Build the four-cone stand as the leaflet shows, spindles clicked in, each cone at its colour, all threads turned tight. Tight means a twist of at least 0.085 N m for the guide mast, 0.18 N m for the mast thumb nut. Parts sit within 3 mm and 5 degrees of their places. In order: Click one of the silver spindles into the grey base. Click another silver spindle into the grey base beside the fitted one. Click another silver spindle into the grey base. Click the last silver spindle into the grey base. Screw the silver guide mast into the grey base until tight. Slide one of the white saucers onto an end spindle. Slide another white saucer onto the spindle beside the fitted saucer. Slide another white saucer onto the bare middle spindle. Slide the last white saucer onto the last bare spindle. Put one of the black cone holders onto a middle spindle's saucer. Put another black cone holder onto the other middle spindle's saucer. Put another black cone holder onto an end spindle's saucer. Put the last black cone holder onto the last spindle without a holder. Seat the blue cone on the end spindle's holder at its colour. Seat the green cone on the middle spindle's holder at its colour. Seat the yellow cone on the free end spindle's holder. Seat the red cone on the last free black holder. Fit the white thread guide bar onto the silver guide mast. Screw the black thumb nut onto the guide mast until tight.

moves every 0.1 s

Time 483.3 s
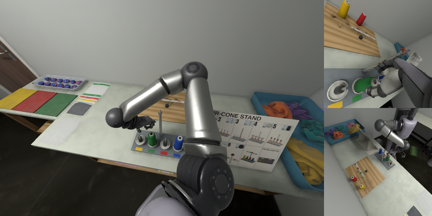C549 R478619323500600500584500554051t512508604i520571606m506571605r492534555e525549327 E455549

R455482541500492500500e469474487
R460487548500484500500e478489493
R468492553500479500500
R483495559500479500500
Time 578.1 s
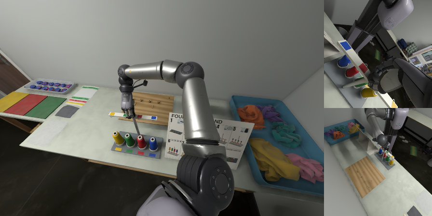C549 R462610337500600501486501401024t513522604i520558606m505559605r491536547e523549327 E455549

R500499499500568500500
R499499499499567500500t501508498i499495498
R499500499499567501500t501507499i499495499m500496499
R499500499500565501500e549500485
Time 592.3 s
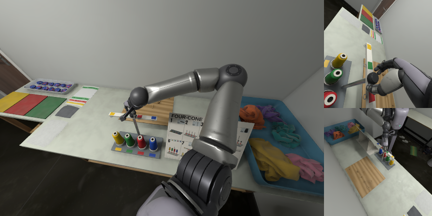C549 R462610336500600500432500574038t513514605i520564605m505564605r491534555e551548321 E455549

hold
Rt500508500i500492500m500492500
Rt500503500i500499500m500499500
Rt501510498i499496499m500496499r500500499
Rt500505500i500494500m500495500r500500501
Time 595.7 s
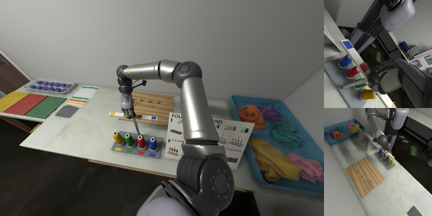C549 R462610336501600500492500400023t512522604i520558606m505557605r491536547e524550327 E455549

R500499499500570501500
R500499499500569501500
R500499499500568501500t507520494i498489497m500490497
R499499499500563502500
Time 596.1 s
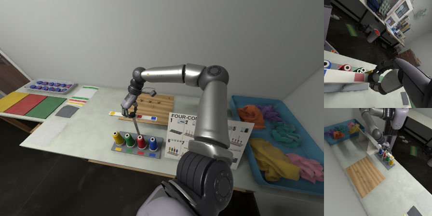C549 R462610337502600500421502438022t509523604i520557605m505558605r491536547e544551325 E455549

R498499500500552502500
R498499500500538502500t510519494m499488496
hold
Rt513520494m499490496
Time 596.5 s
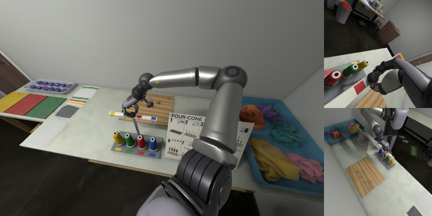C549 R462610337500600500401500483021t508523604i520557605m505556605r491536547e553549321 E455549

R499499499500503500500
hold
Rt514520493i498489496
Rt511516495i498491497m500494497
Rt504506499i499496499m500498499
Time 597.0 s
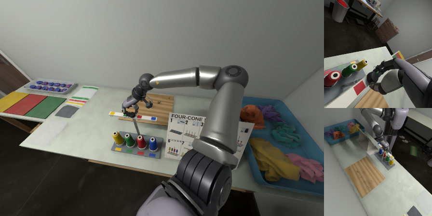C549 R462610337500600500401500485021t509523604i520557605m504555604r491536547e553549320 E455549

Rt499499500i500501500m500501500
Rt499498500i500502500m500503500
R500499498t500497500i500503500m500504500
Rt501496500i500504500m500504500
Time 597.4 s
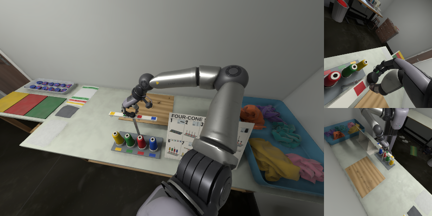C549 R462610336500600500401500486027t507520604i520560605m504558604r491536547e553549320 E455549

Rt503493500i500505500m500506500r500499503
Rt504495501m501505501r500499504
Rr500499505
Rt503499500r500499505
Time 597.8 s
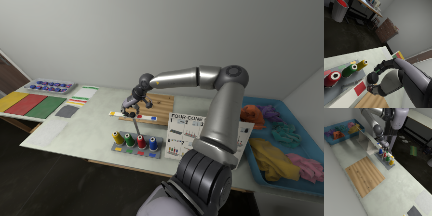C549 R462610336500600500401500486038t511514604i520564605m505564605r492535551e553549320 E455549

hold
Rt501500500
Rr500500501
Rr500500501
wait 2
R499489496t500493500i500508500m500508500
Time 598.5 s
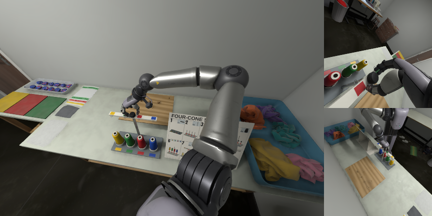C549 R462610337500600500401500486038t512514604i520565605m505565605r492534555e553549320 E455549

R498480491t500489500i500511500m500511500
R495474478500497500500
R492476465500492500500
R491482459500481499500
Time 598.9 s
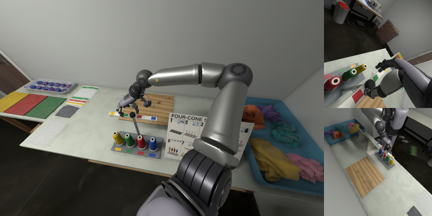C549 R460603331500600500402500483059t512504605i520575605m505575606r492534555e553546319 E455549

R491487459500471500500
R491491461500464500500
R492492462500462500500
R492493466500465500500
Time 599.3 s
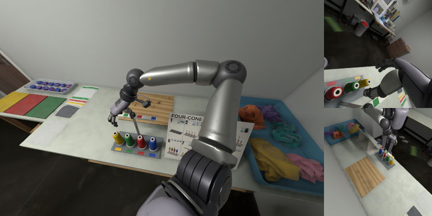C549 R458599317500600500415501447060t512503604i520575605m505575605r492534555e548545321 E455549

R493494471500471500500
R496496481500481500500
hold
hold
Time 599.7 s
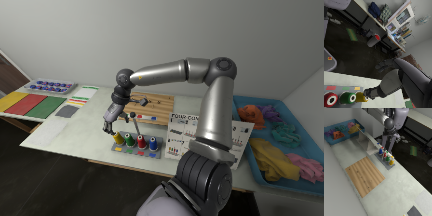C549 R456598310500600501432501426060t512503604i520575605m505575605r492534555e543544322 E455549

hold
hold
hold
hold
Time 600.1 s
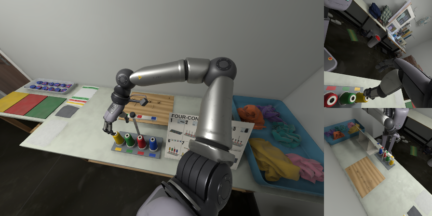C549 R456598310500600501433501426060t512503604i520575605m505575605r492534555e542544322 E455549

hold
hold
hold
hold
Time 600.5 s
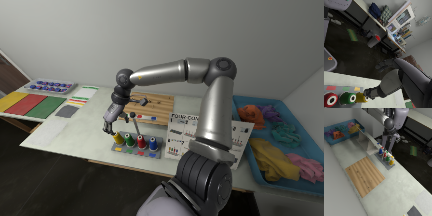C549 R456598310500600501433501426060t512503604i520575605m505575605r492534555e542544322 E455549

done
